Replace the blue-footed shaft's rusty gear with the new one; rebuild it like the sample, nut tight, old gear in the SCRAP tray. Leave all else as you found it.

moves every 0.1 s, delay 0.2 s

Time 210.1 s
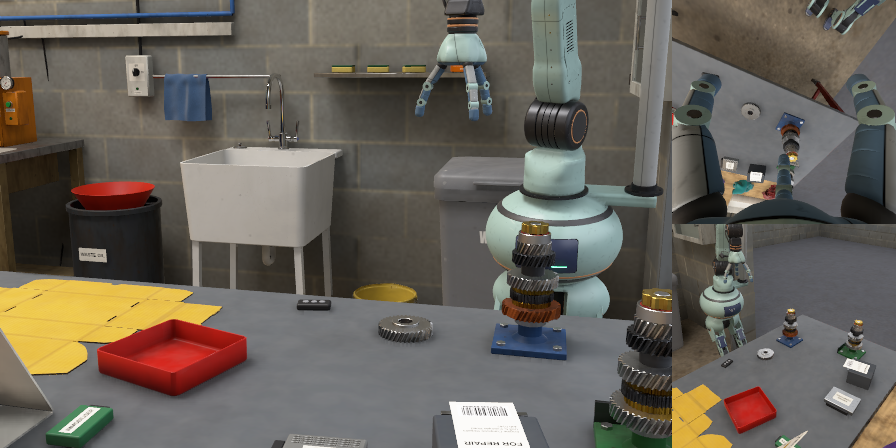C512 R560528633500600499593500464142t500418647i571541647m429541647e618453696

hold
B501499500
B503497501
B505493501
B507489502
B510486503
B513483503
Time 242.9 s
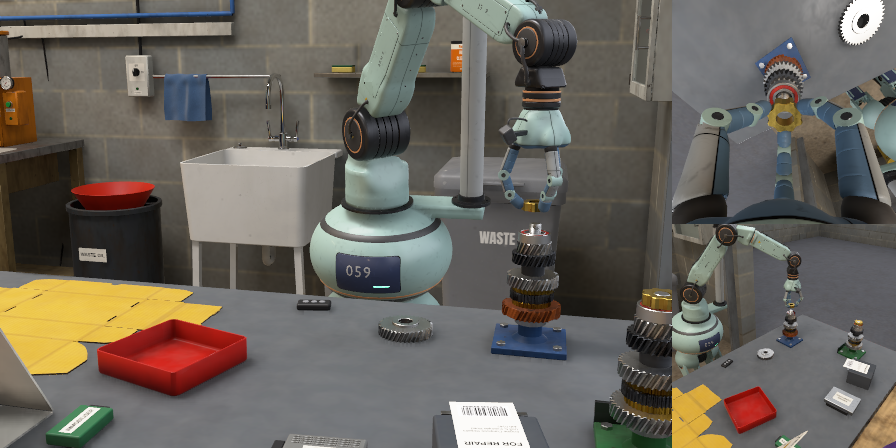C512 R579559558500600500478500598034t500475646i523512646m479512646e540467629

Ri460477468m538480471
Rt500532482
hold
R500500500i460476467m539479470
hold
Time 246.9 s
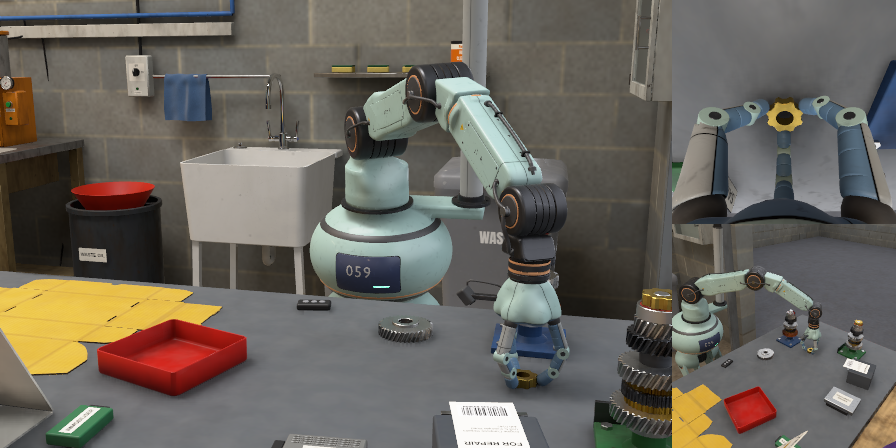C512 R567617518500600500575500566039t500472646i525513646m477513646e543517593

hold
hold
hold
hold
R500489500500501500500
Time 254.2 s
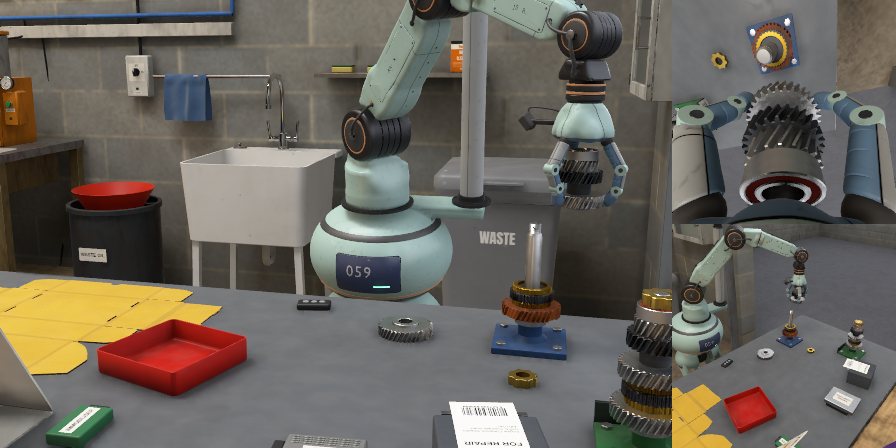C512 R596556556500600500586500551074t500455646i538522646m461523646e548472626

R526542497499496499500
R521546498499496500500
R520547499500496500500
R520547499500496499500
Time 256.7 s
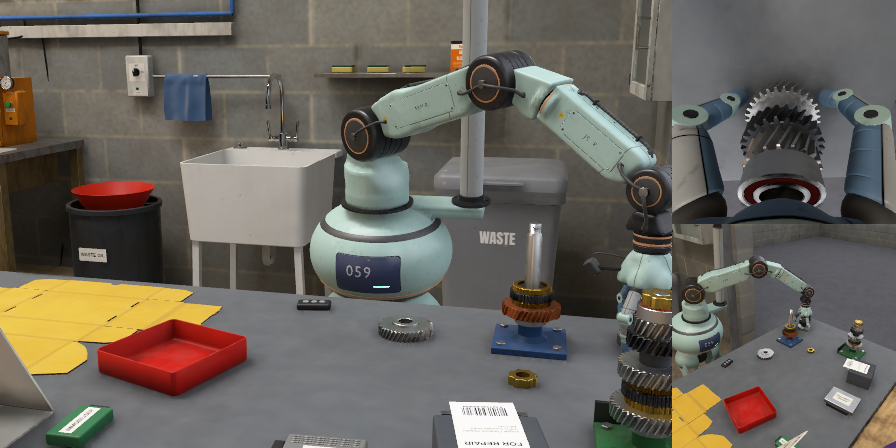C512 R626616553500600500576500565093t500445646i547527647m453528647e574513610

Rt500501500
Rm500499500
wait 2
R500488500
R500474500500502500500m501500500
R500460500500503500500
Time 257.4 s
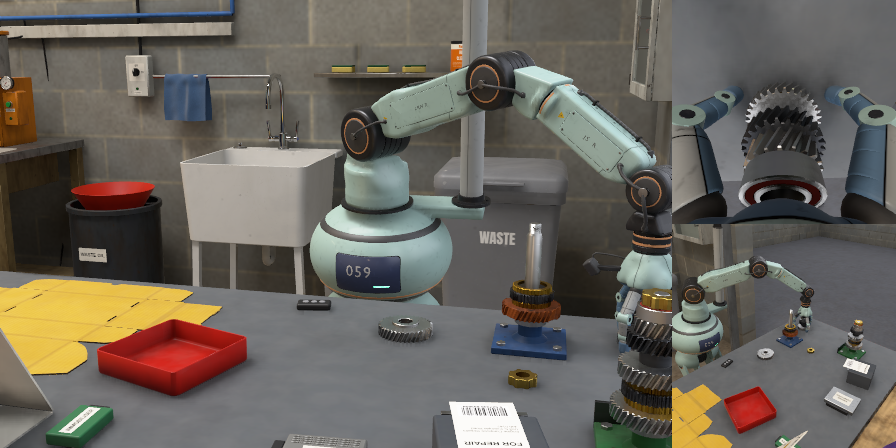C512 R625616553500600500576500565100t500442646i550529647m449529647e574513609

R500453500500503500500
R500450500500504500500
R498451500500504500500t500494500i505503500m495503500
R491451501500504500500t500489500i509505500m491506500
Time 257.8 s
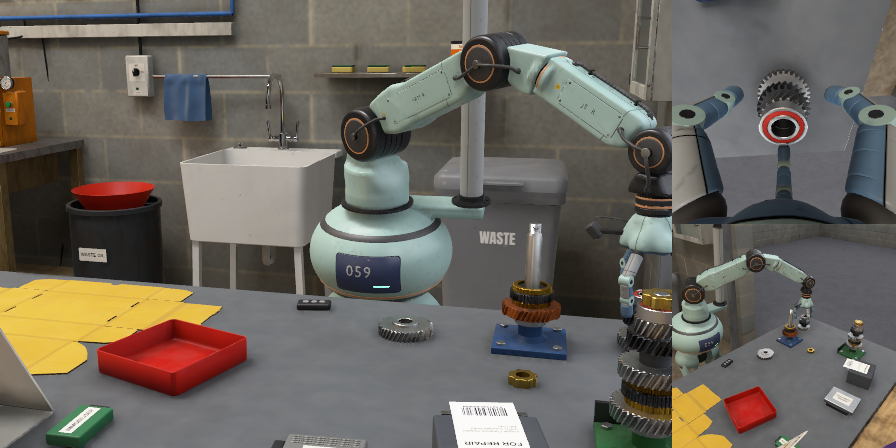C512 R626598553500600500578500562100t500442646i550529647m450529647e572504612

R484451502500504500500m491505500
R478451502500504500500
R474454502501504501500
R467461502501504501500
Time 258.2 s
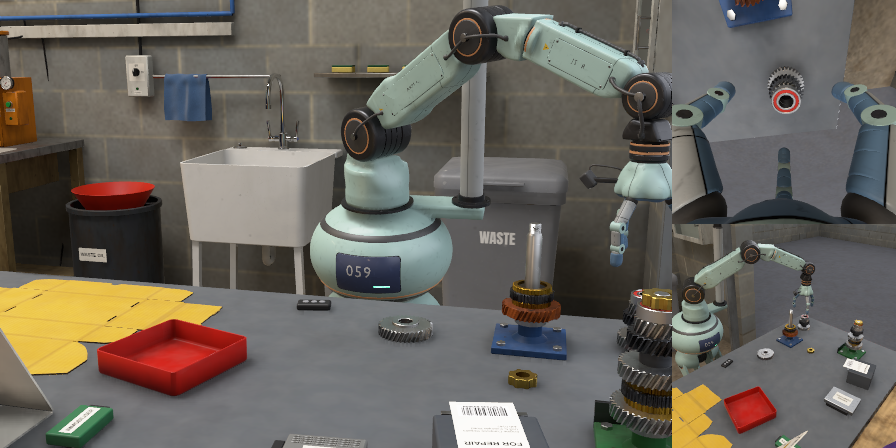C512 R621577553501600499582500557119t500432646i558534647m442534647e567492616

R460469502500504500500
R453481502500504500500
R449491501501504501500
R448498501501503501500
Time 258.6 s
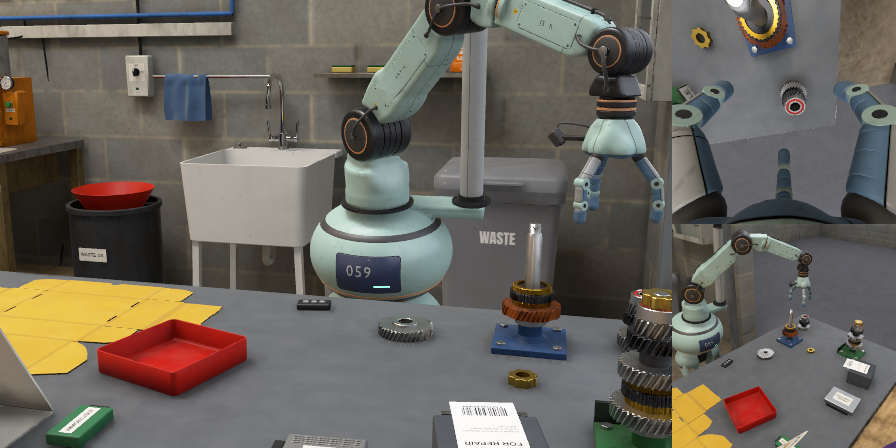C512 R605561554501600499585500552121t500431646i559534647m441534647e556479621

R449500501500503500500
R453501501500503500500
R460504501501502499500
R474509500502502498500
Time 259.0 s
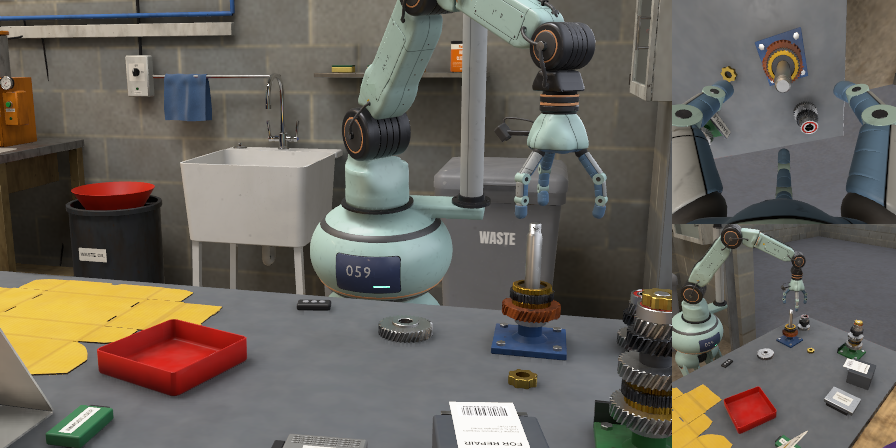C512 R583560555501600500588499548121t500431646i559534647m441534647e543470626

R487514500503501496500
R495524499504500492500
R498534499506500488500
R498541499507500486500
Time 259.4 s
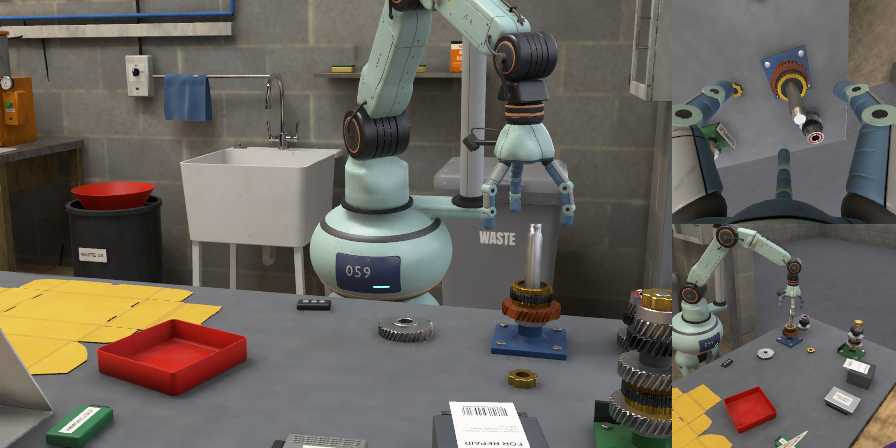C512 R573565555506600503589493546121t500431646i559534647m441534647e537468626

R498543499507500486500
R499542500506500488500
R500540500505500491500
R500539500503500495500
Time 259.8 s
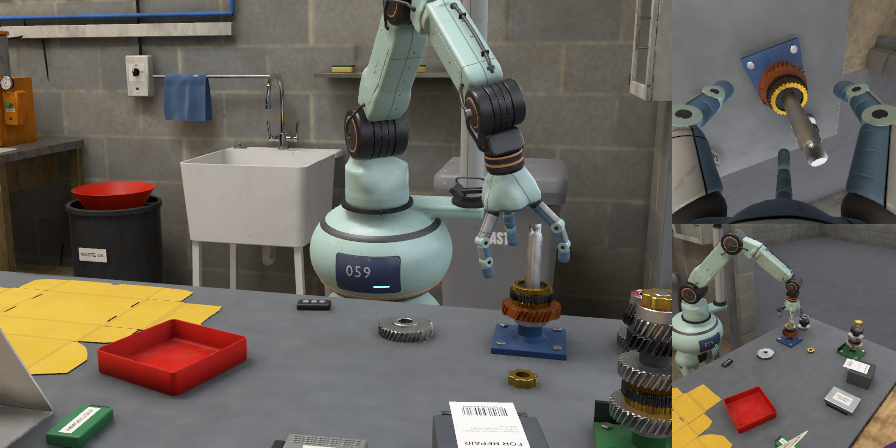C512 R573583555526596513585471544121t500431646i559534647m440534647e534475617

R500537500
R500531501
R500524501t500508500i495497500m505498500
R500518500t500514500i490494500m510494500
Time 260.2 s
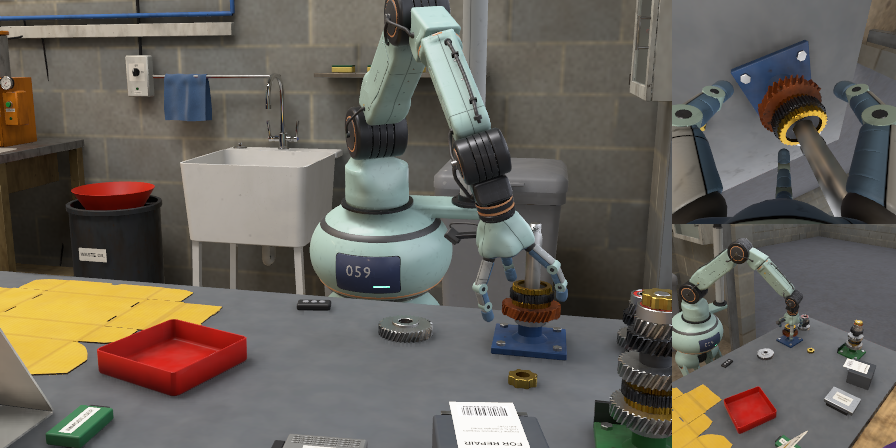C512 R573599555532593517583464543121t500431646i559534647m440534647e534484609

R500515500i490494500
R500509500i490494500m510494500
Rt500503500i501501500m498502500
Rt500502500m498502500
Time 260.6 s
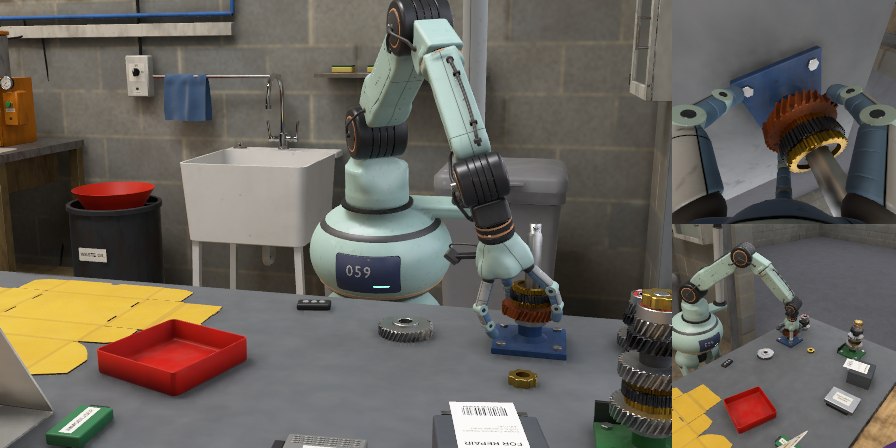C512 R573607555532593517583464543102t500444646i552530647m447530647e535489605

Rt500505500
Ri484491500m516491500
Rt500521498i463479493m538478494
Rt500535491i446469479m556469480
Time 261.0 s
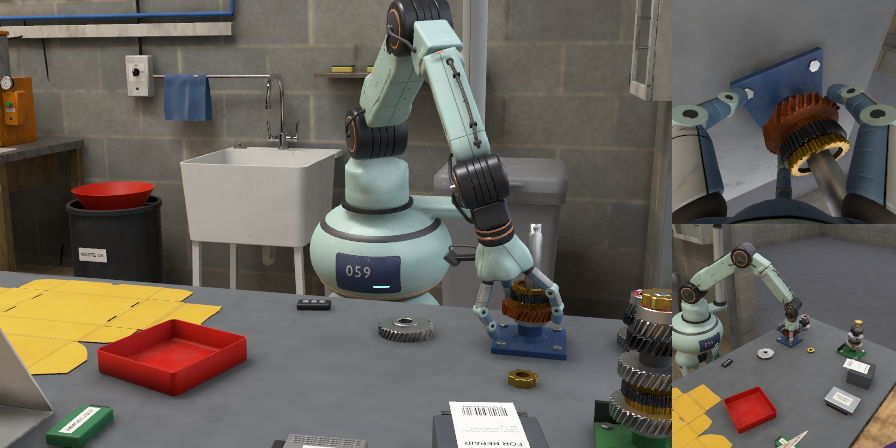C512 R573607555532593517583464543102t500448646i553530647m445531647e535489605

Rt500536489i443469475m559469476
Rt500484502i494501500m509499500
Rt500472505i493504500m510503500
Rt500468504i492504500m512502500
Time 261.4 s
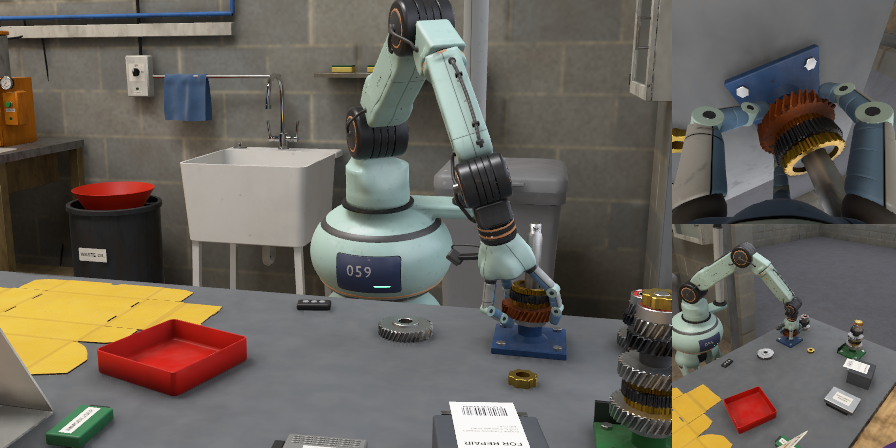C512 R575607556532593517583464543075t500474642i549521646m448523646e536489605

Rt500488501i490501500m514499500
Rt500501500i488499500m516497500
Ri486498500m518496500
Ri485498500m519495499
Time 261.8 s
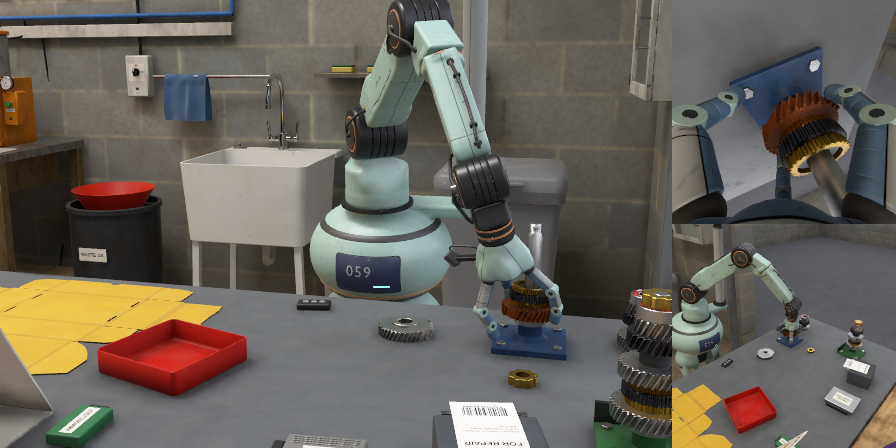C512 R574607555532593517583464543100t500444647i551527646m447528646e535489605

Ri483497500m521495499
Ri482497500m523494499
Ri480496499m524494498
Ri479496499m526493498
Ri478496499m527492498
Ri476495498m528492497
Ri475495498m530492497
Ri473494497m531491496
Ri472494497m533491496
Ri471494497m534490495
Ri470493496m535490495
Ri468493496m536489494
Ri467492495m538489493
Ri466492495m539489493
Ri465492494m540488492
Ri463491494m541488492
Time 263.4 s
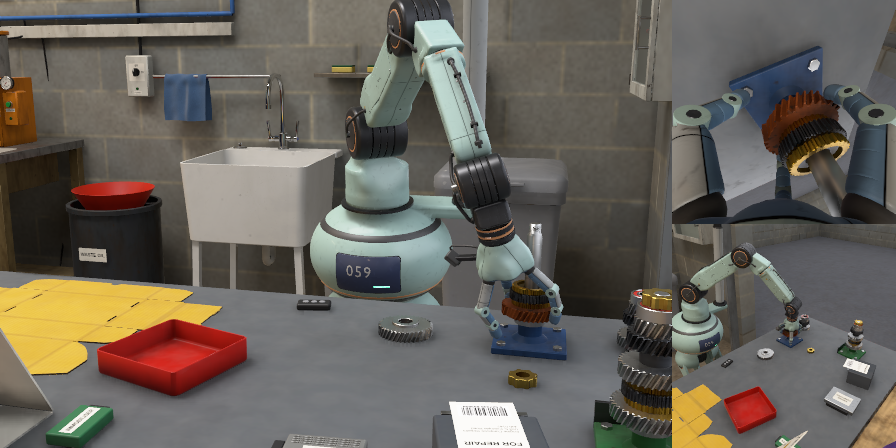C512 R574607555531593517583464543095t500449647i551527646m449527646e535489605

Ri462491493m543488491
Ri461491493m544488491
Ri460490492m545487490
Ri459490492m546487490
Ri457490491m547487489
Ri456489490
R498499500i455489490
R498496500m548488489
R498492500i454489489
R498488499i453489489m548489489
R498485499500500499500i453490488m549490488
R498486499
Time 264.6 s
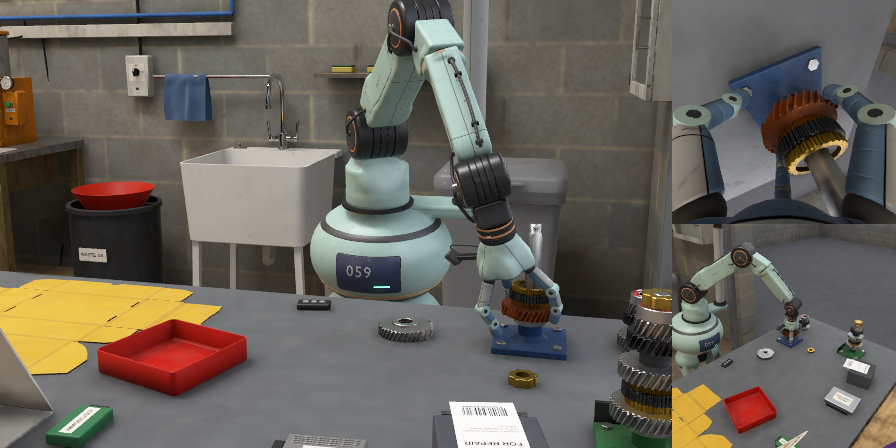C512 R574607555531594517583465543094t500449647i550526647m448526647e535489606

Ri452491488m549491488
Ri452492488m550492488
hold
Ri452493488m550493488
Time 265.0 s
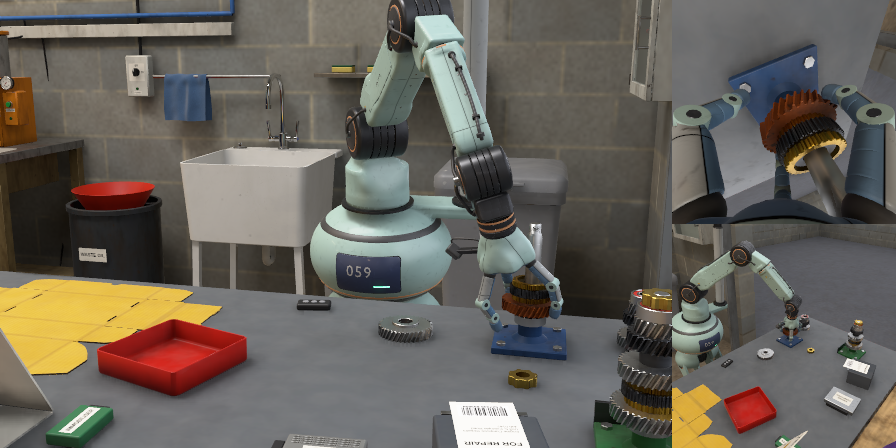C512 R574604555531594516583465543094t500449647i550525647m448526647e535487607

Ri451493488
Rm551494488
R498491499i451494487m551494487
R498482499m552494487
R498473499m552495487
R498466499i450495487
R498465499500500499500m553495487
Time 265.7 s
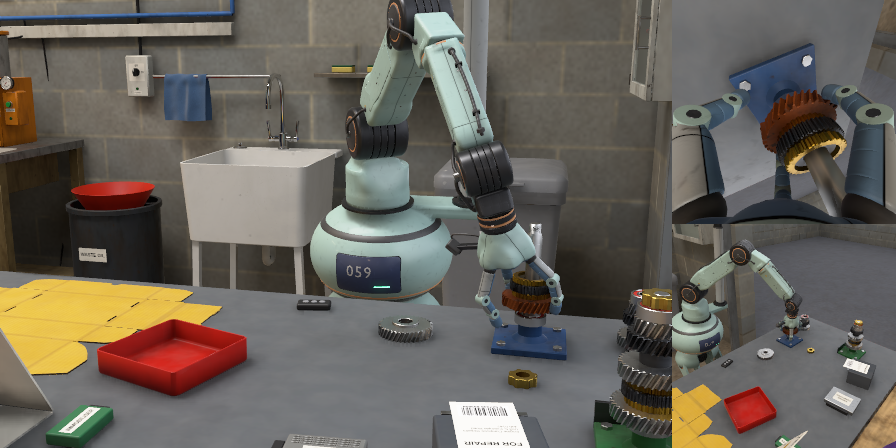C512 R574601555530594516583465543094t500449647i550526647m448527647e535486607

R499469499497500505500i450496487m553496487
R500474499494500511500
R500476500492500514500m553495486
R501477500491500515500i449496486
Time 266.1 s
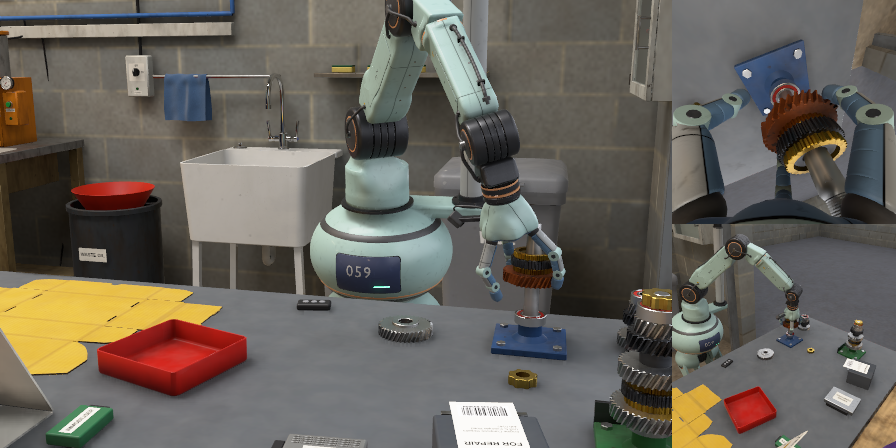C512 R573591555524596513585472544095t500449647i550526647m448528647e535480612

R502478501491500516500
R502479501492500515500
R502481501493500514500i448495486
R502482501495500511500i448495486
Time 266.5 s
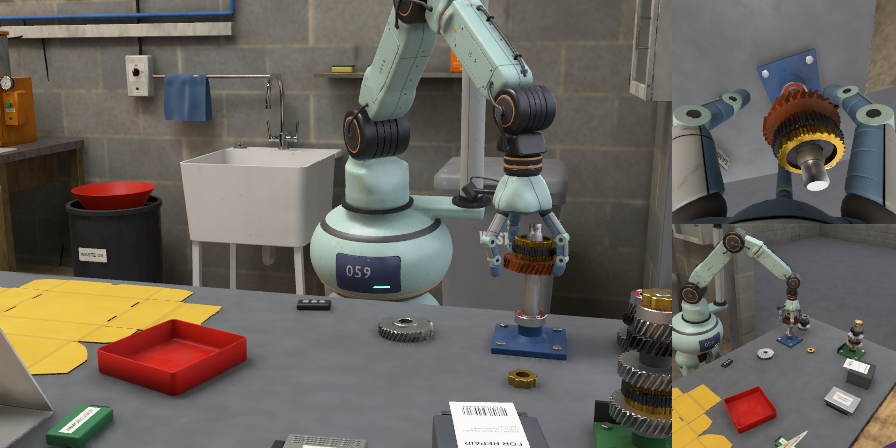C512 R573583555500600500589500546096t500449647i550528647m449530647e540474620

R500482501500500501500
R499482500504500491500
R498479500505500489500m552491486
R499475500504500492500
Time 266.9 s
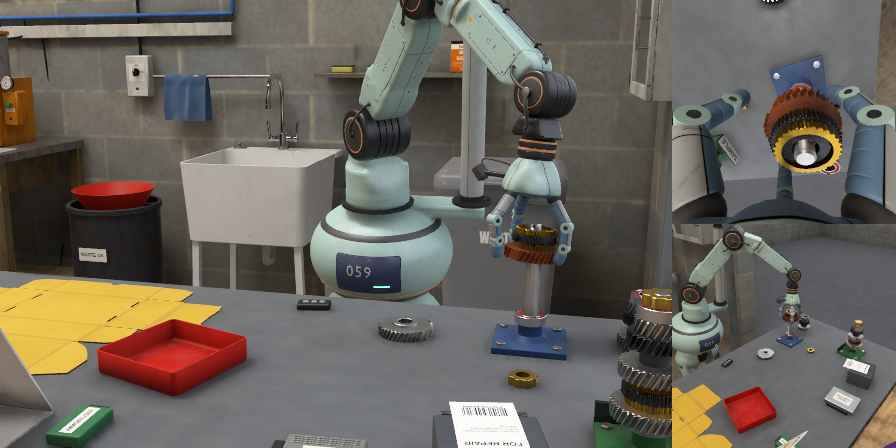C512 R573578555491599496588510546096t500449647i551530647m449531647e543472623

R500469501m551491487
R500465501
R500466501m551491487
R499471500m551490487
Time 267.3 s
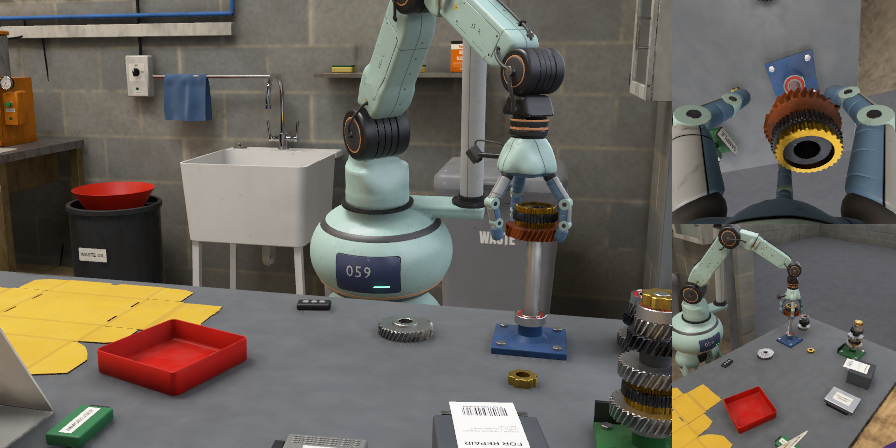C512 R573568555499600500589501546096t500449647i551530647m449531647e539470625

R493479497
R486484492
R475490486
R467493481
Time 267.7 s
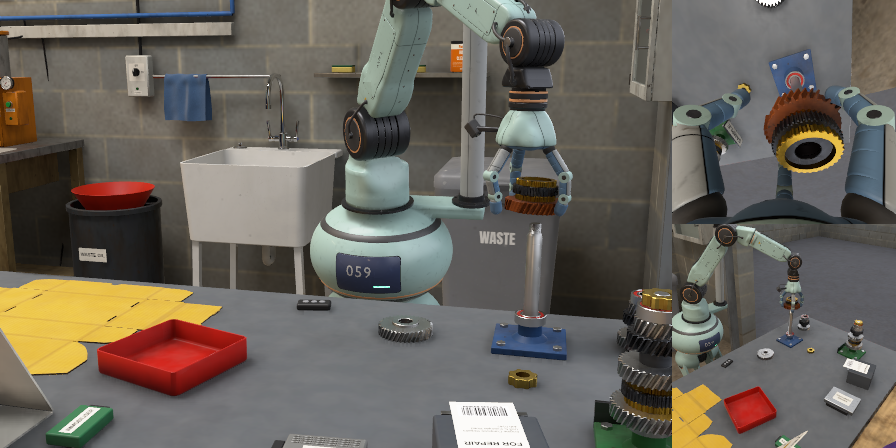C512 R572559554499600499589501546096t500449647i551530647m449531647e537467628

R460495478m551489487
R458498476
R463505479
R469514482i449492486
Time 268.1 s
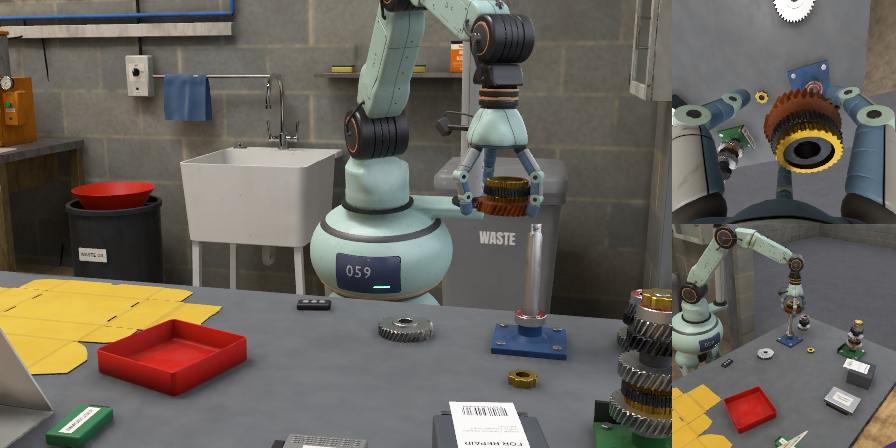C512 R557558545499600500589501546096t500449647i550530647m449531647e533469625

R475525486m551489487
R479535489
R482541491
R483542491
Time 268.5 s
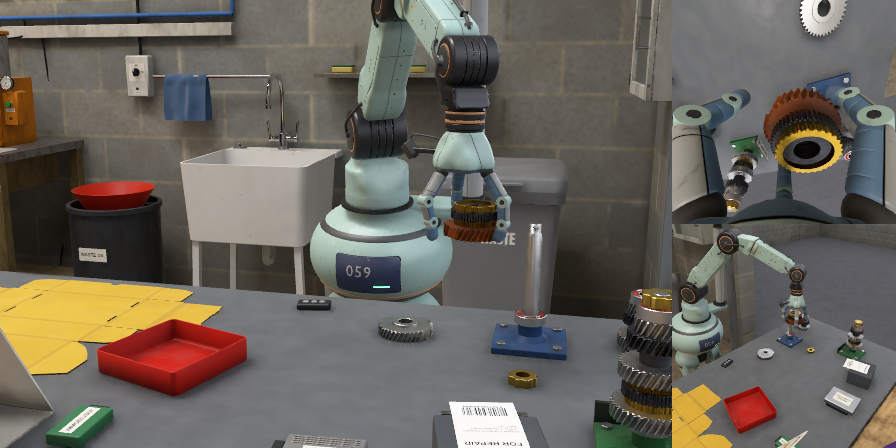C512 R545565538499600500589501546096t500449647i550530647m449530647e529474618

R483543491
R483543491
R484542492m550489487
R486538492
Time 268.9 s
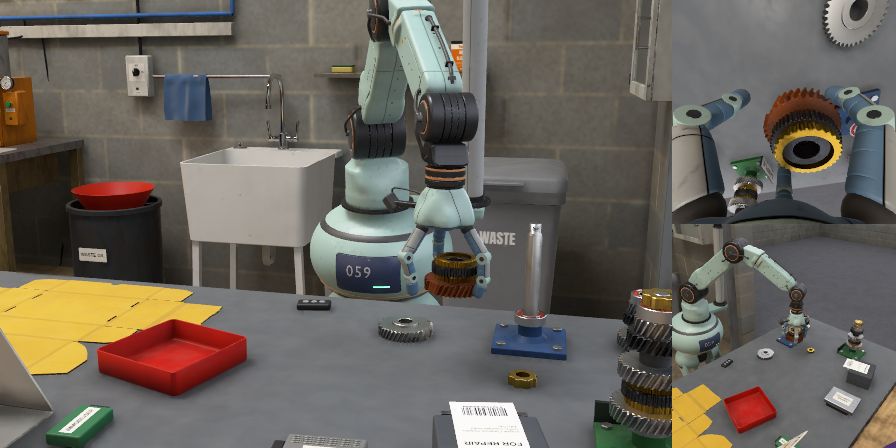C512 R537586533499600500589501546096t500449647i550530647m449530647e527482609

R489531495i449491486
R494524498
R497519500
R499517500
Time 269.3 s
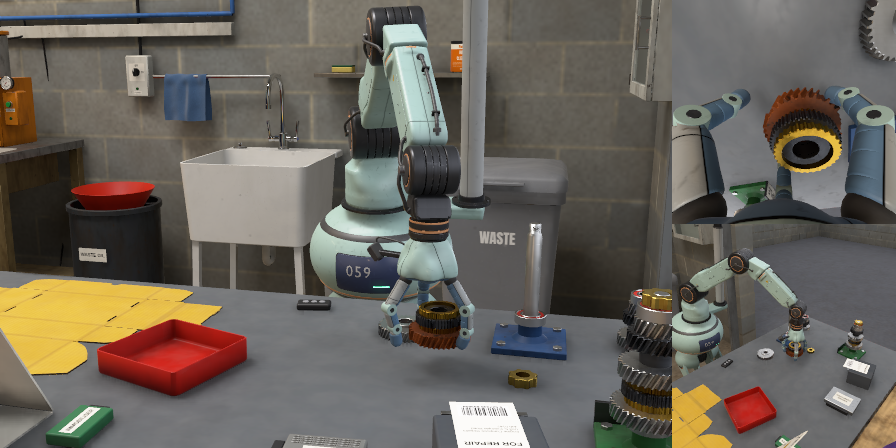C512 R531604529499600500589501546096t500449647i550530647m449530647e524493601

R500513500
R500511501i450491487
R500508501
R500506501
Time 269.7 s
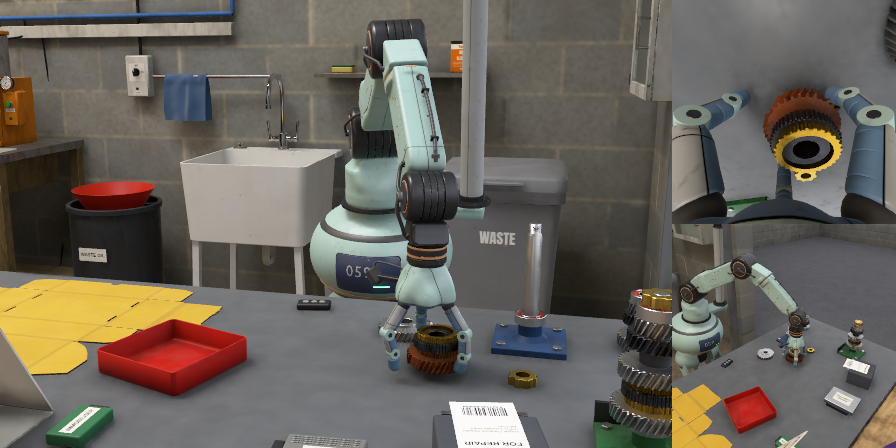C512 R531615529499600500589501546096t500449647i550530647m449530647e524499598

R500500501
hold
hold
Ri450490487
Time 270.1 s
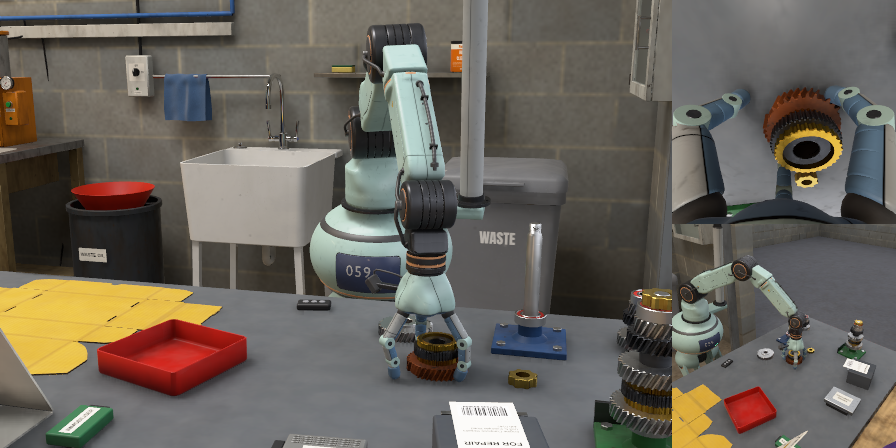C512 R531617529499600499589501546096t500449647i550530647m449529647e524501597

R500500501t500492500i455494491m545494491
R499500501t500480500i464501497m536500497
R498500500t500477500i471505501m530505501
R497500499t500482500i474507502m528506502
R498501499t500491499i477506501m526505502
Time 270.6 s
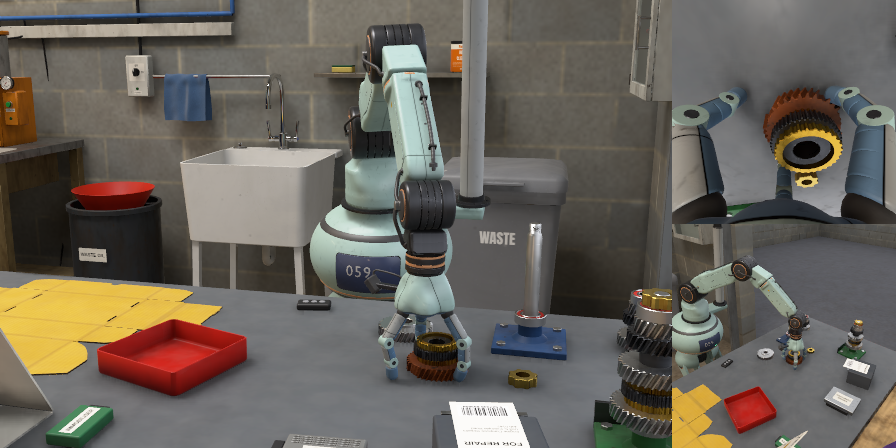C512 R530617529500600500589500546102t500442647i550530647m448530647e524501597

R499502500i478506500m523504501
R499502500i482503500m521505500
R498502499i485503500m519505500
R498502499i488502500m517505500
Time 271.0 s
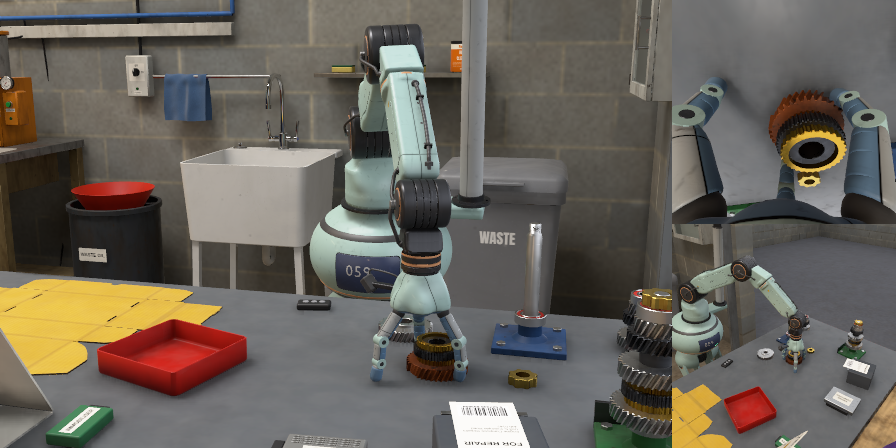C512 R529617528500600500589500546119t500424647i551537650m448537650e523501597

R498502499i490501500m514503500
R498502499i493500500m512502500
R498502500i495499500m509501500
Ri497498500m506500500
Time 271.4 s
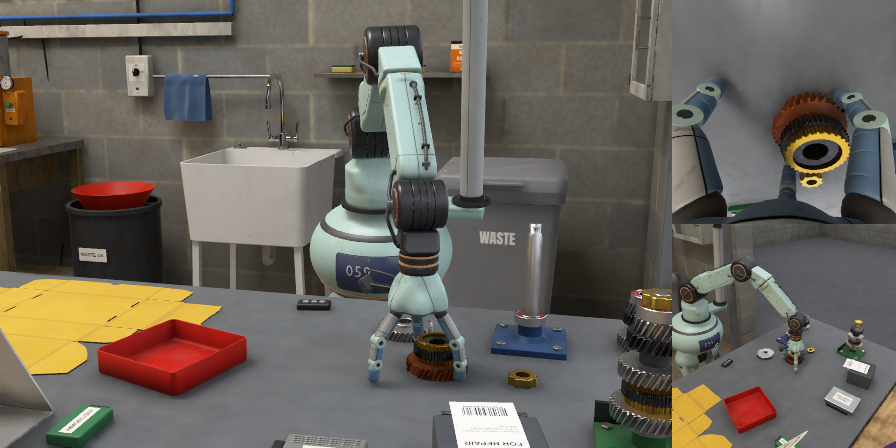C512 R528617528500600500589500546123t500424646i552542649m448542650e523501596

Ri499498500m504499500
Ri501498500m502499500
Ri503498500m500498500
Ri505498499m498498499
Ri507498499m497497499
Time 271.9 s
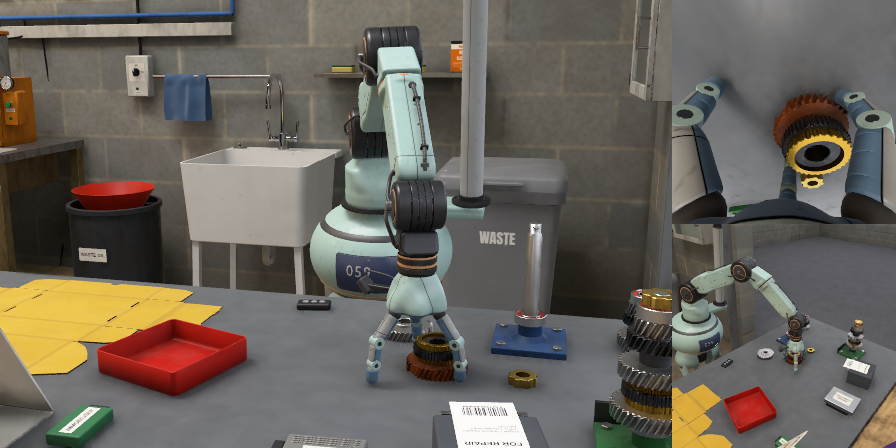C512 R528617528500600500589500545125t500424646i553542648m447543649e522502596

Ri508499499m495497499
Ri508498499m494498500
R500500499500500500500m494498499
Rt500503500i502498499m497494499
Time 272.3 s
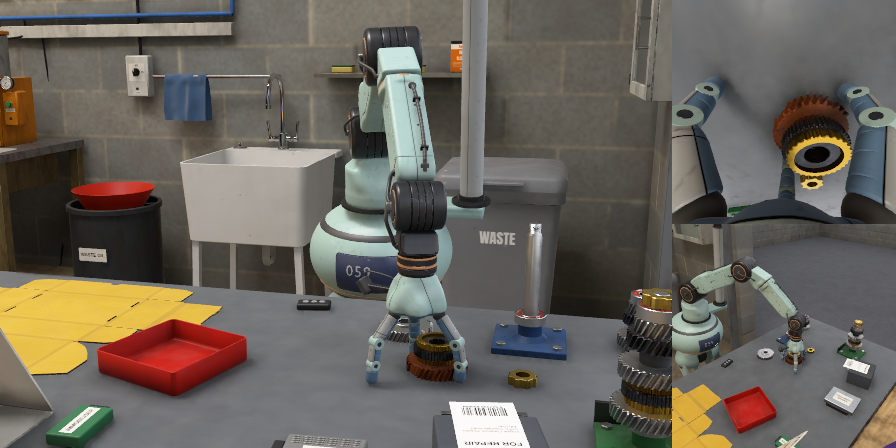C512 R527617528500600500589500546130t500424646i561539648m443541647e522502596

R499493501500503500500t500508500i498498499m500495499
R499484502500508500500m502496499
R499476502500510500500t500505500i497498500m502498500
R499472502500510500500t500500501m503498501
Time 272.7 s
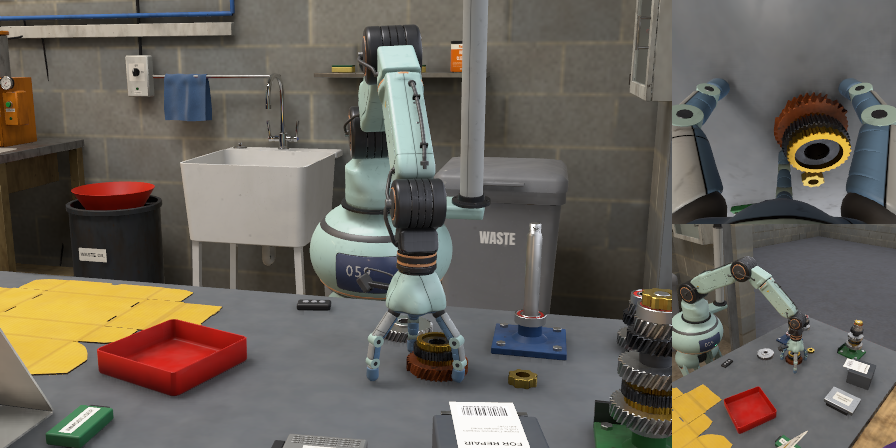C512 R527616528500600500590500543127t500429646i563537647m439535647e522501597

R500469502500510500500t500510502i484490502m516491502
R501467503500511500500t500503500i496497500m502499500
R507469504500510500500t500509499i491495499m508495499
R514473506501509500500t500506499i493496499m507496499
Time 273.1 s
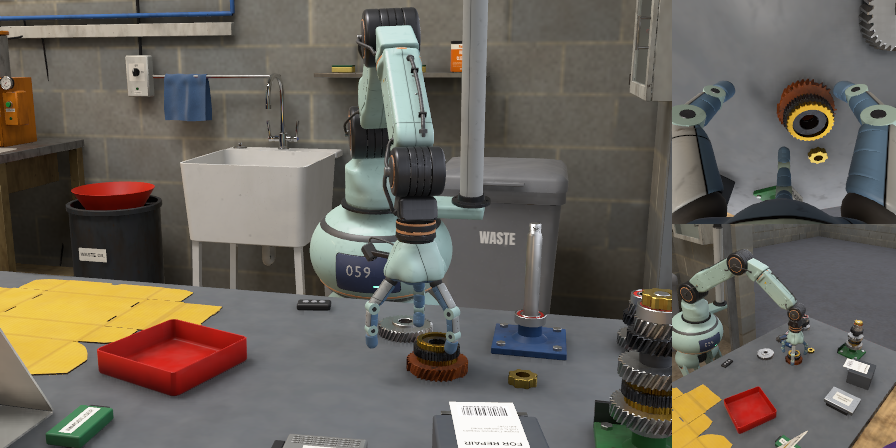C512 R527603529500600499596500528110t500435648i555532648m447530648e522494601

R519480507501508500500t500507499i491495499
R519487506500506500500t500507500i496498500m504498500
R514493504500503500500t500503500i497498500m502499500
R509496502500502500500t500511500i482489498m519489497
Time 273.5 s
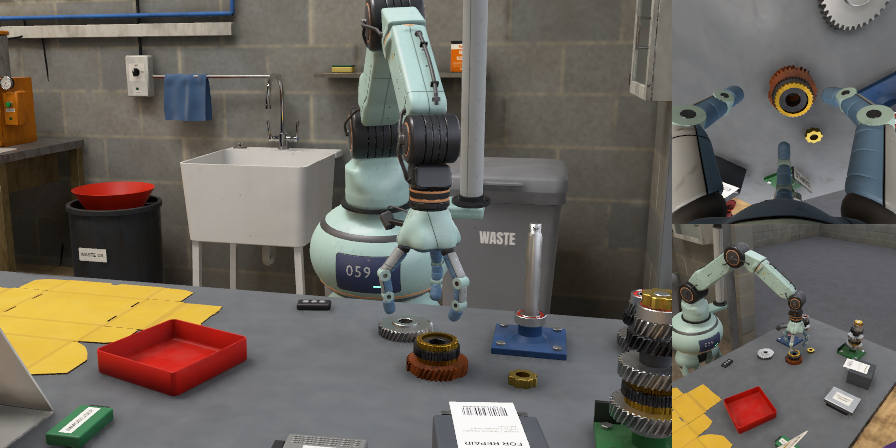C512 R533593531500600500599500515093t500443646i546527647m455526647e524487606

R504498501t500501500i498499500m501499500
R502499500t500502500m498501500
hold
hold
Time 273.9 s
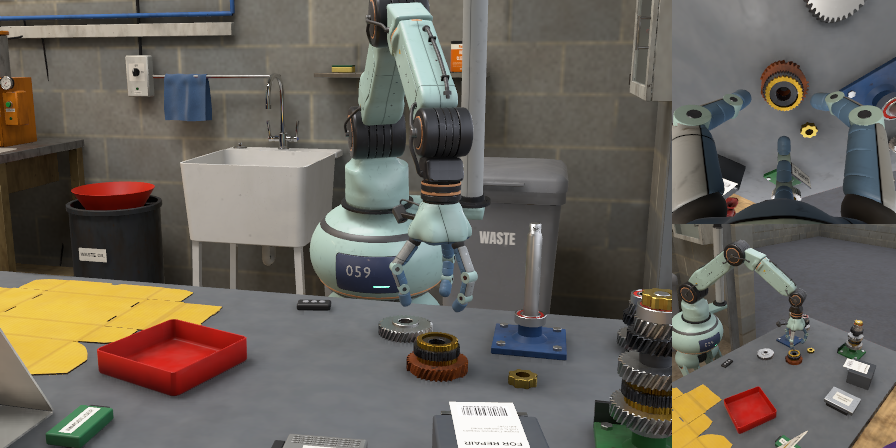C512 R536591532500600500599500513075t500450647i538522646m463521646e526485607

hold
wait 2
R500510500
R500521500
R500530500
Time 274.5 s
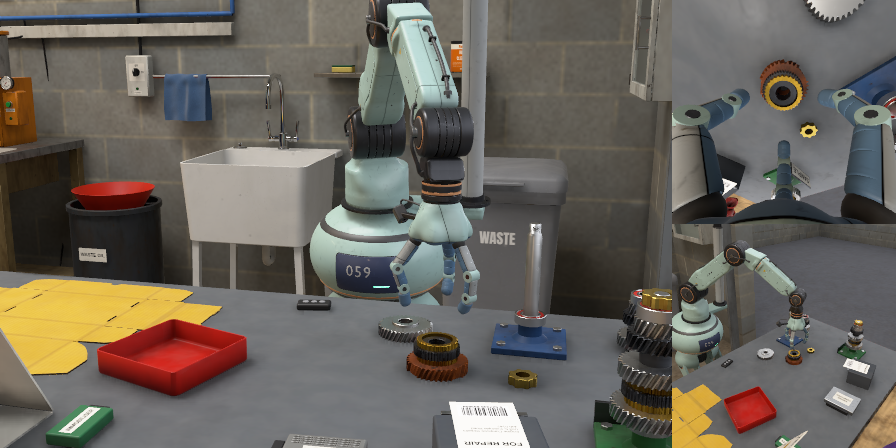C512 R537591532500600500599500513085t500449647i544525647m456525647e526485607

R500533500
R500529500
R500522499500500500500
R500517500
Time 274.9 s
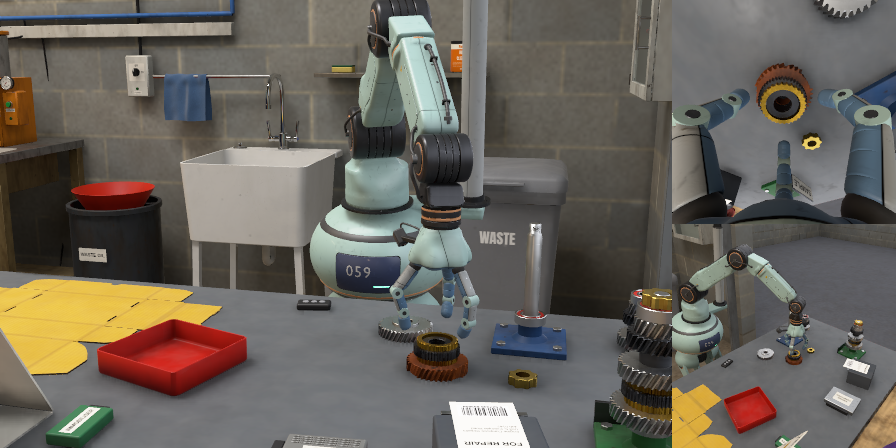C512 R537602532500600500599500513086t500449647i544525647m456525647e526490603

R500514500
R499509500
hold
R500500500
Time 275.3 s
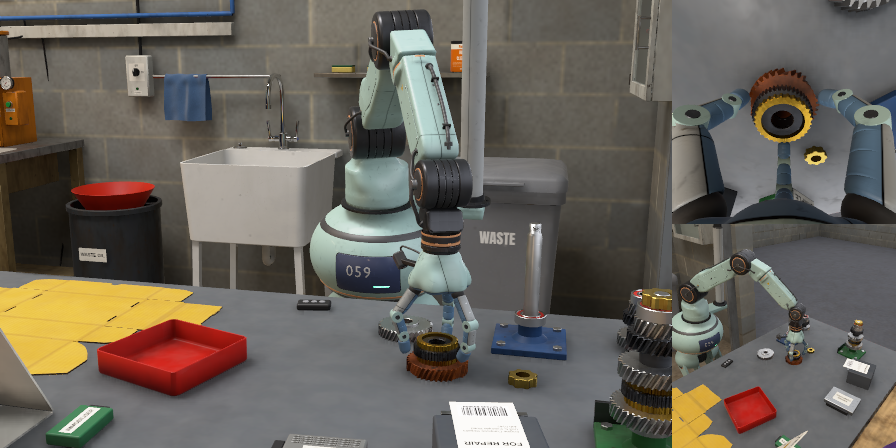C512 R537611532500600500599500513086t500449647i544525647m456525647e527495600

Rt500506500i495497500m505497500
Rt500512500i490494500m510494500
Rt500512500i490494500m510494500
Rt500511500i490494500m510494500
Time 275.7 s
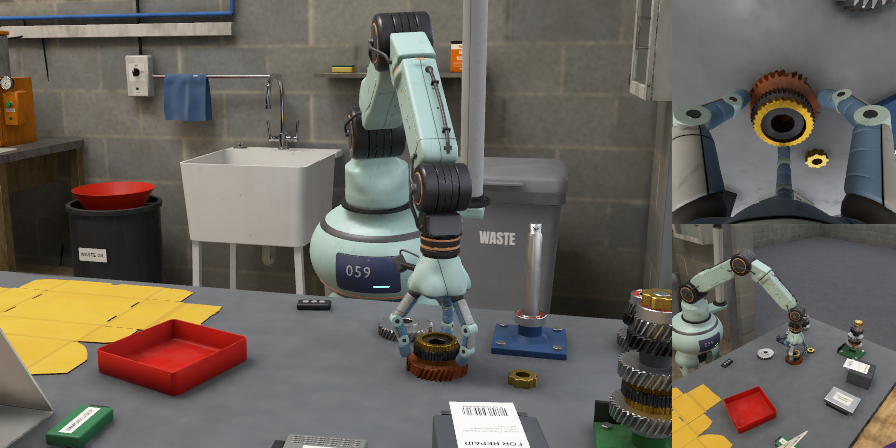C512 R537611532500600500599500513081t500451647i542524647m458524647e527495600

Rt500511498i487492497m513492497
Rt500527491i468482486m533481485
Rt500541480i454473469m547473468
Rt500541480i453473468m548472467
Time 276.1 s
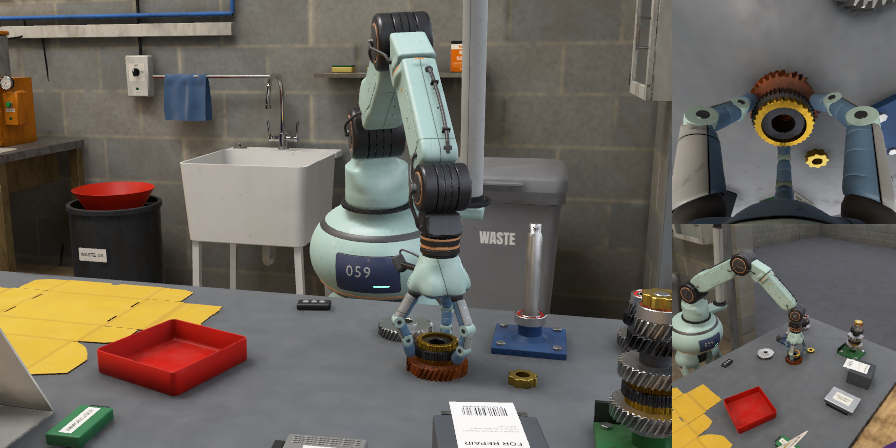C512 R536611532500600500599500513066t500458647i535520647m464521647e527495600

Rm546472468
Rm546471469
hold
Rt500538482
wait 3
R500498500
hold
hold
R500490500500502500500
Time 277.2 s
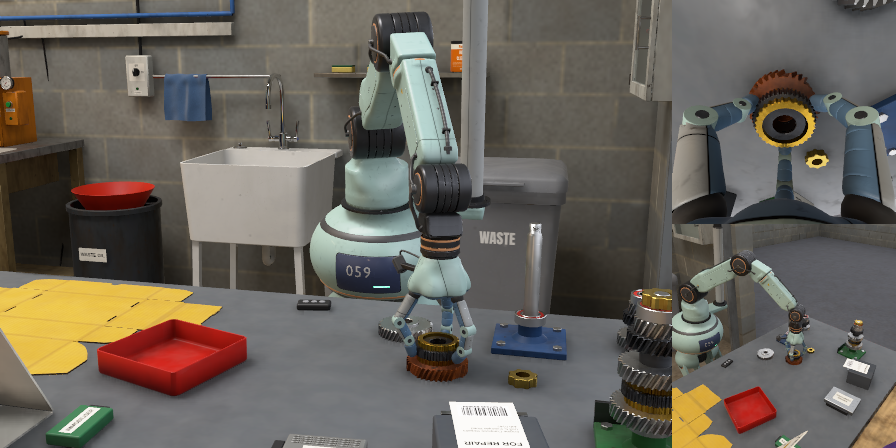C512 R537612532500600500599500513063t500461646i534520646m466521646e527496600

R499482501500504500500
R492481504500504500500
R482484509500504500500m545470469
R469490515500506500500
